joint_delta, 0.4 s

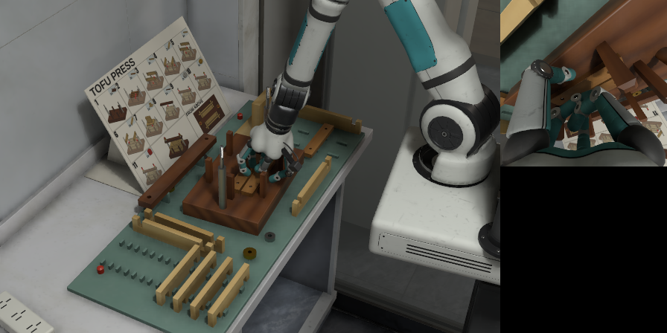R joints 17 31 131 57 4 -71, 491 -118 839, 28 -3 -96, 96 -5 28, 44, tips 0 -33 144, -20 7 93, 16 23 147, -17 24 148, 12 4 123. Torso joints 701. Base. Camera 10 1234 1960, 28 -74 -61, -94 -35 0

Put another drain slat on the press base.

R500500500517500482491t500514504i500500500m500500500r501499499l501501499 B500500500
